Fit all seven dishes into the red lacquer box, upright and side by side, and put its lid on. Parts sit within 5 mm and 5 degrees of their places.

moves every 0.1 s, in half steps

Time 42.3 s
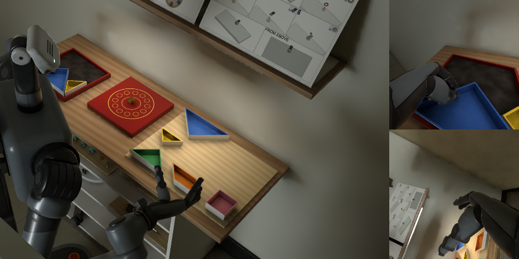C545 R515750455513486598595530491096t517487622i529606623m506607625r482607621e420812409 L387844676555583491498490400000t517461623i524446624m506447625r486458557e335790570

Lt500501500i500499500m500499500
Lt500501500i500498500m500499500
Lt500501499m500498499
L500500500t500502500i500497500m500497500
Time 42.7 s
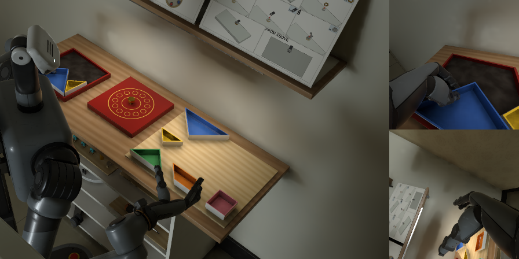C545 R515750455513486598595530491096t517487622i529606623m506607625r482607621e420812409 L387844676555583490498490401003t516463623i524444625m506444625r486458557e335790570

L500494500t500508500i501492500m500490500r500501504
L500488500t500508500i501491500m500490500r500501505
L502478499i501494500m500494500r500501505
L505470497r500501505
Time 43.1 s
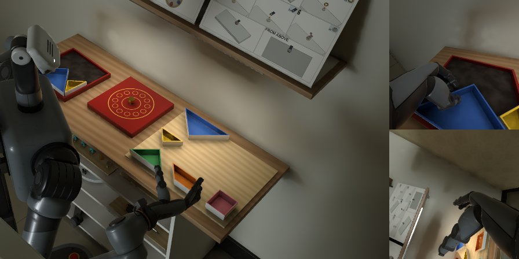C545 R515750455513486598595530491096t517487622i529606623m506607625r482607621e420812409 L388841676555583490498490401020t516471623i525436625m506435625r487459562e334789570

L518462487r500501505
L533460477500504500500
L553466463501506502500
L573474454502508499500
